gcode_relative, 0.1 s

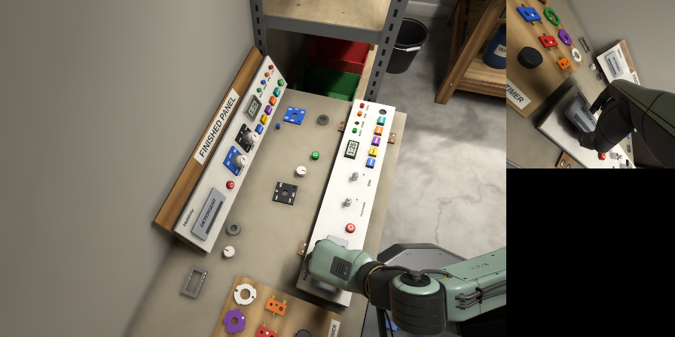R 464 -26 903, -14 -38 -91, 93 -36 0, 28, tips 20 24 148, 20 88 150, 8 54 76, -14 51 67. Camera 562 160 1646, 10 -51 -85, -99 -2 -10

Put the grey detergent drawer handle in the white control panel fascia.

G91 G1 X-0.1 Y0.0 Z-1.1 A0.0 B0.0 C0.0 S12.3
